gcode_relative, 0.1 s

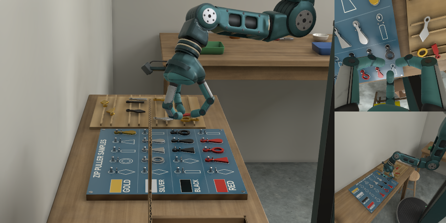R 366 145 857, -4 1 -100, -68 -73 2, 27, tips 0 -22 136, 19 11 137, -19 11 136. Base. Camera 461 1393 1302, -4 -94 -33, -100 4 2

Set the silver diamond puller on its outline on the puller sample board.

G91 G1 X0.0 Y0.0 Z0.0 A0.0 B0.0 C0.0 S66.5
M100 (thumb) 0.0 -17.2 9.2
M100 (index) 17.0 9.0 10.0
M100 (middle) -16.0 10.0 10.0
